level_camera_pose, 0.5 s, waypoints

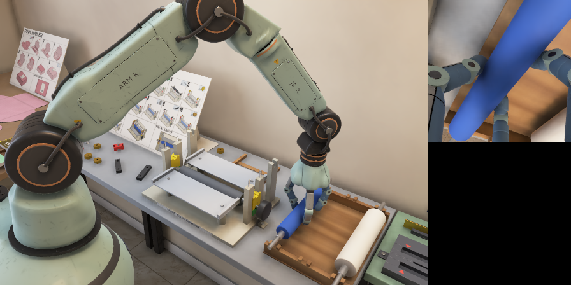R 229 595 704, 0 100 1, 78 1 -63, 51, tips 0 -23 149, 32 21 146, -33 21 147. Base. Camera 644, 0 49 87, 100 0 0
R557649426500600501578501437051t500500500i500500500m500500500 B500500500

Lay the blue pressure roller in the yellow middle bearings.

R551626428500600501586500450036t500522490i493485496m508484496
